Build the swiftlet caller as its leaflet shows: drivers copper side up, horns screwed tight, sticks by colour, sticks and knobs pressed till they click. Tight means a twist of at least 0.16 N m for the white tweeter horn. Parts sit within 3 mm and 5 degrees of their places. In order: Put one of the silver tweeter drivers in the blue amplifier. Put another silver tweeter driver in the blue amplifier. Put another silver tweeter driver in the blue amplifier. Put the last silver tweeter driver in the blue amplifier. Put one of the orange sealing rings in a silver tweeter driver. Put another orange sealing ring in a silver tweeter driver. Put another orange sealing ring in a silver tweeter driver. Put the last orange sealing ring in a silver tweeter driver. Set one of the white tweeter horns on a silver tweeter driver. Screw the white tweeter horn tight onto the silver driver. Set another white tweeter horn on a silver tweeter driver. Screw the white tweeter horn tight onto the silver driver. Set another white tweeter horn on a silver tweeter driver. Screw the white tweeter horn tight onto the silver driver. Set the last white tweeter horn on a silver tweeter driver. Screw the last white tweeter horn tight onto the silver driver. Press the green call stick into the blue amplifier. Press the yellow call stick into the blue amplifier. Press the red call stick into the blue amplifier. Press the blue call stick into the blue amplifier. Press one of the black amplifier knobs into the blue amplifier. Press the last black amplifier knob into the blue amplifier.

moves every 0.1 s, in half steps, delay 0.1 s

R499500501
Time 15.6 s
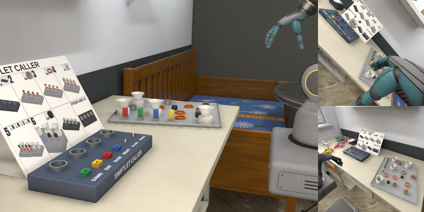C514 R599515527500600500405500531081t513490603i520589604m505590605e632474444

hold
Ri501500500
Rm501500500
Ri502500500m502500500
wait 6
Re483492499
hold
hold
hold
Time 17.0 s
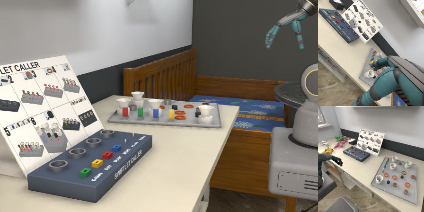C514 R599515527500600500405500531081t513490603i520589604m505590605e630473444

hold
B500499500
B503494500
B508484500
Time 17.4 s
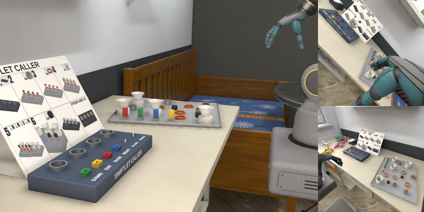C514 R599515527500600500405500531081t513490603i520589604m505590605e630473444

B513472500
B518462500
B522454501
R497500503 B526447501
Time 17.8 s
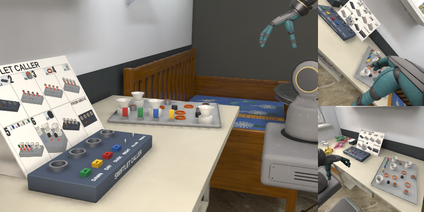C514 R597515541500600500405500531081t513490603i520589604m505590605e628473456

B528441501
B529438500
B529438500
B528440501
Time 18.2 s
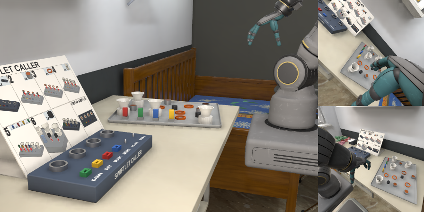C514 R594515568500600500405500531081t513490603i520589604m505590605e625473481

B527444501
B524450501
B520458500
B515468500
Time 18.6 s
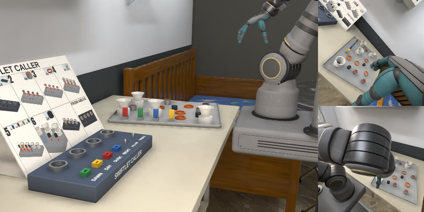C514 R590515592500600500405500531081t513490603i520589604m505590605e622473507

B510478500
B505489500
hold
hold
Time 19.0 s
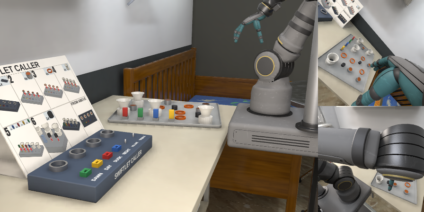C514 R589515601500600500405500531081t513490603i520589604m505590605e621473518

hold
hold
R480514513500496500500
R458528525500490500500t500502501i500495501m500497500
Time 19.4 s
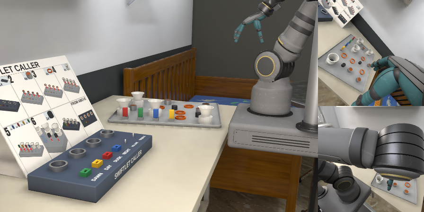C514 R589515601500600500405500531081t513490603i520589604m505590605e621473518

R428550543500482500500t500508501i500489501m500492500
R407564556500476500500t500512501i500486501m500488500
R393576564500474500500t500512501i500488500m500488500
R389580568500472500500i500490500m500488500
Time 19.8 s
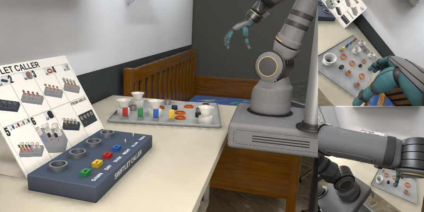C514 R578523608500600500402500521068t513497604i520576606m505580605e617470526

R386582568501472499500t500505499i500496500m500495500
R386580568501472499500t500503498i500497500m500495500
R384580570503472500500t500503499i500500499m500499500e310526598
R386582571503472500500t500507500i500493499m500493499e332550599
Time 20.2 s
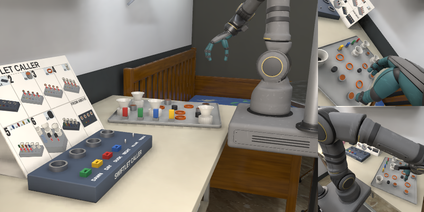C514 R560536619501600499400501505052t513506605i520570606m505571605e595465545

R386584571501472501500t500501500i500499500m500498500e368568599
R387586570501472501500t500506500i500498501m500497500e392580595
R386584568500472503500t500501500i500503501m500501501
R386586568501472501500m500501500
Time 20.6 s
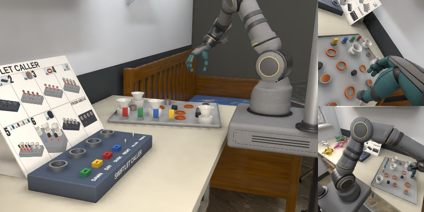C514 R541549631501600499401501488044t513511605i520567606m505568605e570475561

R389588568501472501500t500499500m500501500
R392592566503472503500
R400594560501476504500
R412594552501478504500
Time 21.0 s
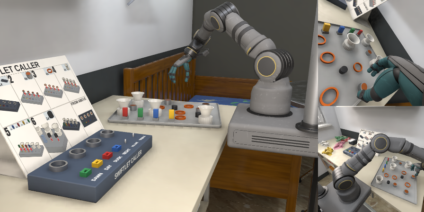C514 R523564642502600500404501472046t513510605i520569606m505569605e560493577

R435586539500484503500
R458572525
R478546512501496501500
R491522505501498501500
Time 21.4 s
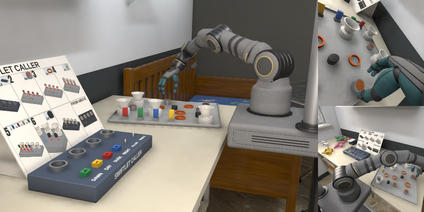C514 R512578649501600499407501463046t513510605i520569606m505569605e558513588

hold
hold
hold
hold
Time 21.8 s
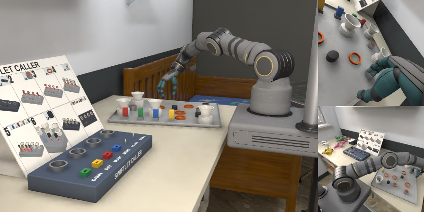C514 R512580649500600500407500463046t513510605i520569606m505569605e559516589

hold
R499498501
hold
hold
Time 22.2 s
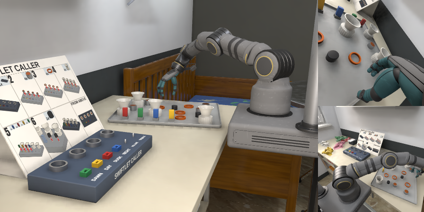C514 R511580649500600500407500463046t513510605i520569606m505569605e559516589

hold
R492498497500516500500
R482494495501532501500
R466490490501556501500e464440449
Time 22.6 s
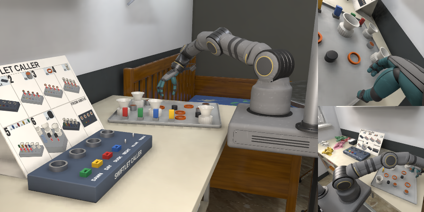C514 R511580649500600500406500466046t513510605i520569606m505569605e559516589

R457488489500572500500
R449486490500582500500
R445484491500586500500
R445486491500586500500
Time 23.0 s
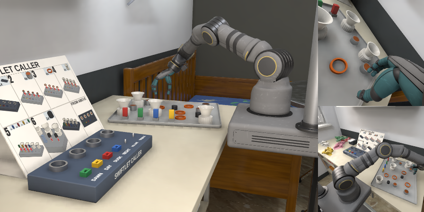C514 R504578648500600500400500506046t513510605i520569606m505569605e553506580

R444488490500588500500
R447494490501586499500e453494423
R448500491501580499500e450514426
R458514493503564500500
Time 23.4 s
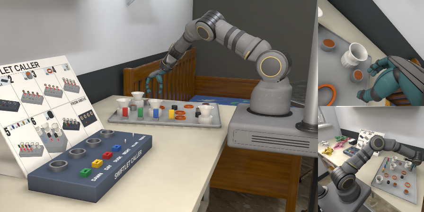C514 R495576646500600499416500554046t513510605i520569606m505569605e546501569

R468522495503548500500
R482522498503528500500
hold
R497504500500504500500
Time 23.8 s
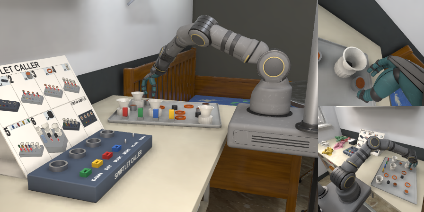C514 R489579645500600500433500574046t513510605i520569606m505569605e540505561

hold
hold
hold
R498504504
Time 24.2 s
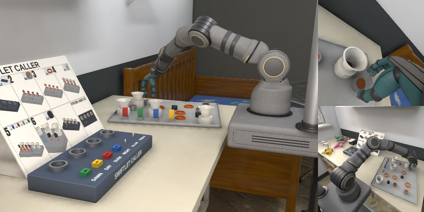C514 R489580645500600500434500575046t513510605i520569606m505569605e539506560

R497508506
R497516506
R498522504
R500528500
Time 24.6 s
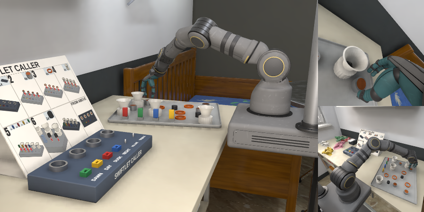C514 R489581646500600500434500575046t513510605i520569606m505569605e539507561

R500530500t500503500i500497500m500497500
R500528500t500505500i500495500m500495500
R500522500m500495500
R500514500t500505500i500494500m500495500
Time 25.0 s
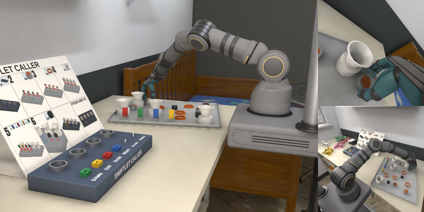C514 R489586646500600500434500575040t513513605i520565606m505565605e539509563

Rt500504500i500493500m500495500
Rt500504500i500493500m500495500
Rt500504500i500493500m500495500
Rt500500499i500498499m500495500
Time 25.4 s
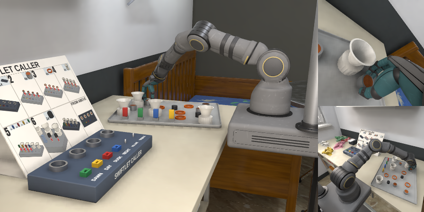C514 R489587646500600500434500575030t513517605i520559606m505560605e539510563

R500496500t500504499i500496499m500499499
R500476500t501510498i499494498m500498498
R500448500t501516497i499493498m500496498
R500416500t501516497i499492498m500495498
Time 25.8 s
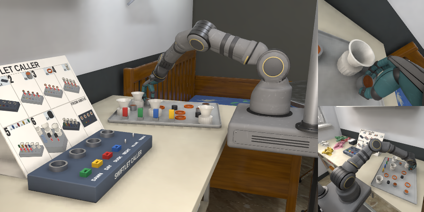C514 R489586646500600500434500575028t513517604i520557606m505559605e539509563

R500396500e508464482
R501400501t501514497m500494499e508468482
R501418501
R500448500
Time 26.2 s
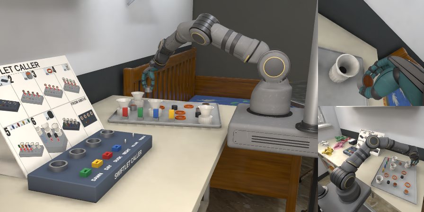C514 R489570646500600501434499575027t513518604i520557606m505558605e540504560

hold
hold
hold
hold
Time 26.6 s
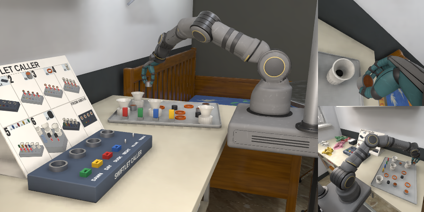C514 R489565646500600500434500575027t513518604i520557606m505558605e541501559

B500504500
B500515500
B499531500
B498545500
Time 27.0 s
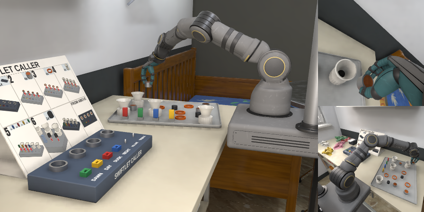C514 R488566643500600500434500575027t513518604i520557606m505558605e540501557

B498554500
B498556500
B499552500
B499543501
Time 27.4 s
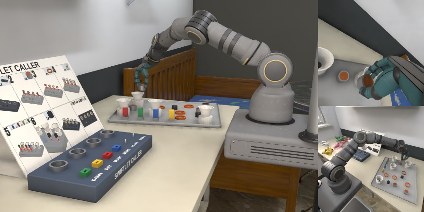C514 R482565621500600500433500575027t513518604i520557606m505558605e534501537

B499529501
hold
Rt502514497m500494498
hold
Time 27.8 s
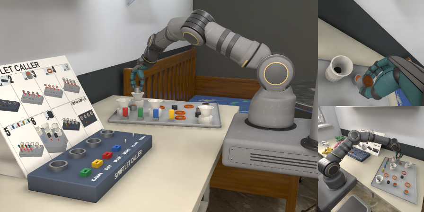C514 R479565611500600501433499575027t513518604i520557606m505558605e531502525

hold
hold
hold
R499500496
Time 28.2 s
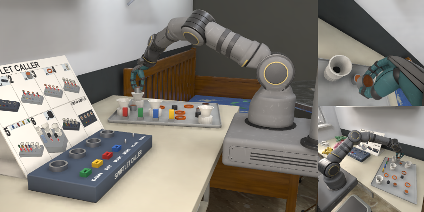C514 R479565612500600500433500575027t513518604i520557606m505558605e531501525

R494498473500494500500
R488498443500486500500
R481496403500476500500
R475498373500470500500
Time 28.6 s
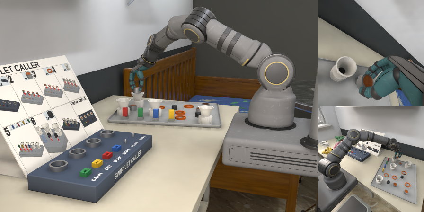C514 R477565607500600501430499572027t513518604i520557606m505558605e531499522

R470496353499464499500e523442424
R466498343499462499500e527448426
R468498342499462499500e531454430
R468498342499462499500e535458438
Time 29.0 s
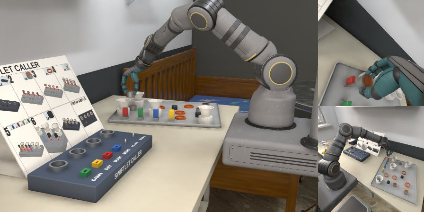C514 R472565583500600501417499556027t513518604i520557606m505558605e534490511

R468498342499462499500e535462443
R466496343499462499500e534468449
R468498342499462499500e530474453
R468498342499460499500e528480457
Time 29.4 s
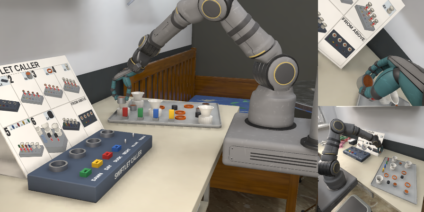C514 R466565556500600501407500537027t513518604i520557606m505558605e540483500

R469496343497460500500e524484458
R467496345499462501500
R467496345499462501500
R466496343500462500500
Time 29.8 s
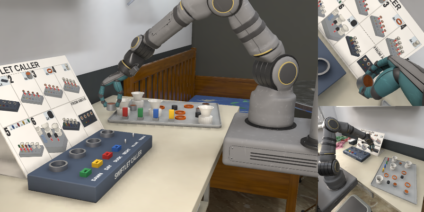C514 R460564530500600500401500515027t513518604i520557606m505558605e544480493

R466496343499462499500
R466498343499462499500e502514458
R467498345499462499500e497518456
R467496345499462501500e495524456
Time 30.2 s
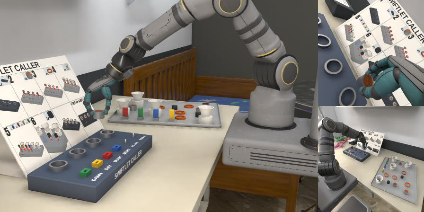C514 R454564503500600500400500493027t513518604i520557606m505558605e546481487

R469496343499462501500
R469498343499462501500
R467500345500462500500
R467504345500462500500
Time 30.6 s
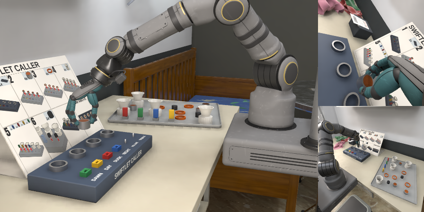C514 R448564477500600500404500471027t513518604i520557606m505558605e544485479

R469514352499464501500
R473524362499466501500
R478538394499474501500
R484544430499482501500e474554481
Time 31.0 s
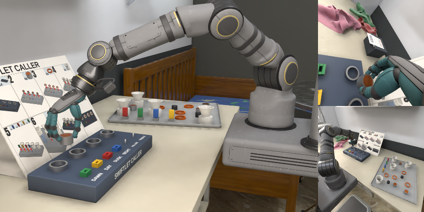C514 R443566452500600501412501452027t513518604i520557606m505558605e539494474

R491534464
R496518487
hold
hold
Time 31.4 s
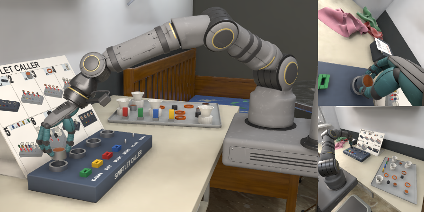C514 R441572445500600500415500447027t513518604i520557606m505558605e536501471

hold
hold
R497498503
R493498504
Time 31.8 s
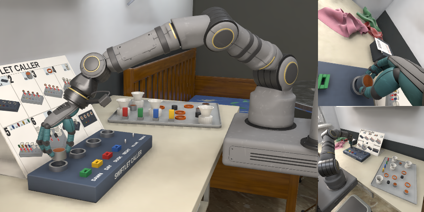C514 R441572445500600500415500447027t513518604i520557606m505558605e536501471

R493502504
R494506503
R499508501
R500510503
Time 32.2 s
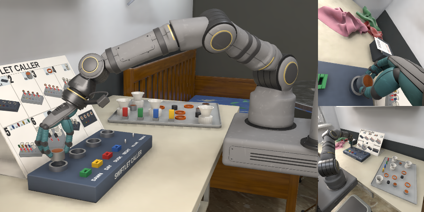C514 R440573446500600500415500447027t513518604i520557606m505558605e535502471

R501512501
R501512501
R501514501
R501516501
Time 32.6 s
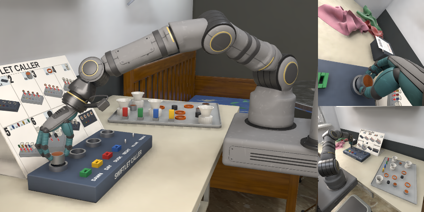C514 R440575446500600500415500447027t513518604i520557606m505558605e535503471

R500516503
R500514503
hold
hold
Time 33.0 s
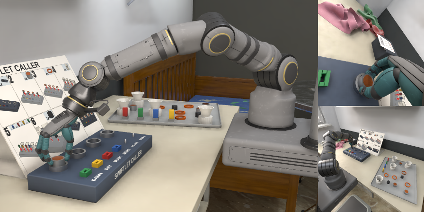C514 R440578446500600500415500447027t513518604i520557606m505558605e534504472

R501500501
hold
hold
R500500500t501511498i499494499m500495498
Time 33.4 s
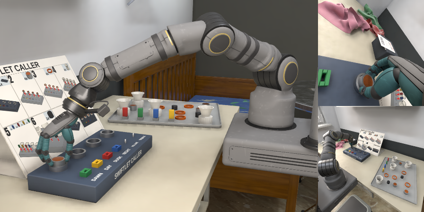C514 R440578446500600500415500447027t513518604i520557606m505558605e534504472

Rt500504500i500498500m500498500
Rt500499500i500501500m500501500
Rt500499500i500502500m500502500
R501498501t500499500i500503500m500502500
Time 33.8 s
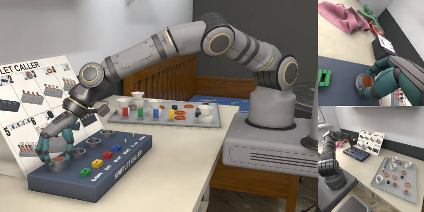C514 R440578446500600500415500447030t513516605i520558606m506559605e534504472

R501492504t500499500i500503500m500503500
R504468510t500495500i500507500m500507500
R512446522t500493500i500509500m500509500
R533438556t500496500
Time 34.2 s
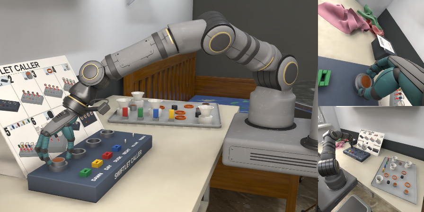C514 R440576446500600500415500447038t513513605i520563606m506564605e534503472

R557446594m500503500e544410536
R575464624e550404551
R583480636e550412560
R587492640e547424568
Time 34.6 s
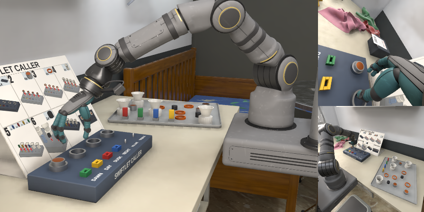C514 R449567461499600500415499447046t513510605i520569606m506569605e541490477

R588500642e543436569
R590504643e541446568
R590504643e540456564
R590504643
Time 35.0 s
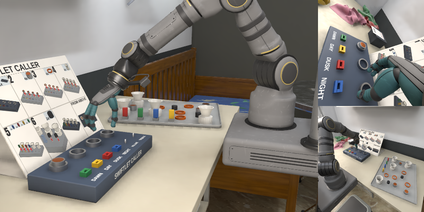C514 R464567484499600500415499448046t513510605i520569606m506569605e549478488

R587504643
R587504643
R587504643
R587506643
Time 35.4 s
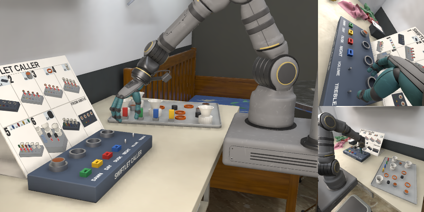C514 R479568507499600500415499447046t513510605i520569606m506569605e555472498

R587506643
R587506643e497502535
R587504643
R587504643
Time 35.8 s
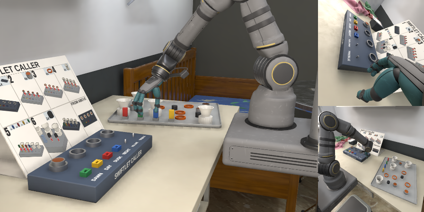C514 R494569531499600500415499447046t513510605i520569606m506569605e558471506

R587504643
R585504642
R585504642
R585504642e465540571
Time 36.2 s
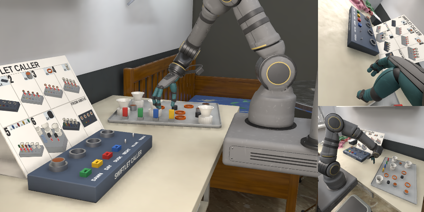C514 R509569554499600500415500447046t513510605i520569606m506569605e555473513

R587504640e467548579
R587504640
R587506640
R587508640
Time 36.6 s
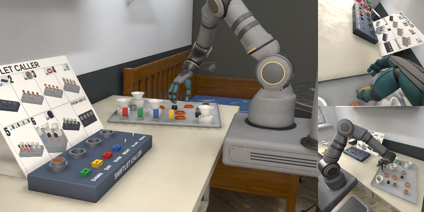C514 R523570577500600500415500447046t513510605i520569606m506569605e550481526

R585512639
R583522633e522582606
R576532623
R559544596
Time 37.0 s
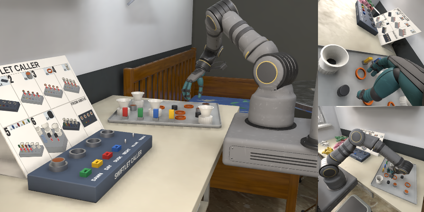C514 R538572600500600499415500447046t513510605i520569606m506569605e552492544

R540550564
R519538532
hold
hold
